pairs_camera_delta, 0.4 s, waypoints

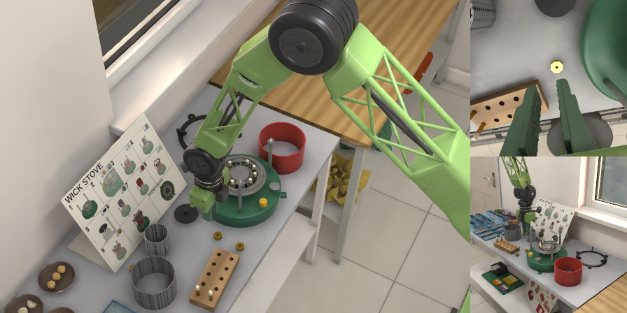R -61 147 1658, 0 66 75, 47 -66 58, 20. Base. Camera 1445, 0 -66 -75

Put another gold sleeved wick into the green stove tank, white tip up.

position x=+3 y=+140 z=-92 rotation rx=-0.2 ry=+1.1 rz=+1.3 | base forward=+0 left=+0 turn_left=+0.0
